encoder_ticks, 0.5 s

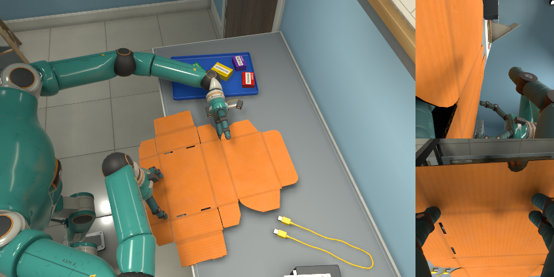R joints 120 66 -76 137 76 -85 9, 437 -101 20, 35 5 -94, -3 100 4, 110, tips 0 -64 146, 12 63 146, -12 63 146. L joints 96 48 -60 53 -18 63 -100, 672 22 59, 2 -99 -12, -11 -12 99, 57, tips 0 38 146, 12 -37 147, -12 -35 146. Torso joints 313. Base. Camera 466 -567 991, 13 54 -83, 98 -21 1
3408,2797,1183,3607,2916,1079,2147,110,0,-64,146,12,63,146,-12,63,146,3145,2589,1362,2654,1846,2760,907,57,0,38,146,12,-37,147,-12,-35,146,313,0,0,2048

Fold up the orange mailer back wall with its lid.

3428,2790,1177,3493,2860,1113,2051,110,0,-64,145,12,63,146,-12,63,146,3141,2584,1366,2645,1849,2768,898,59,0,38,146,12,-37,147,-12,-40,147,312,0,0,2048
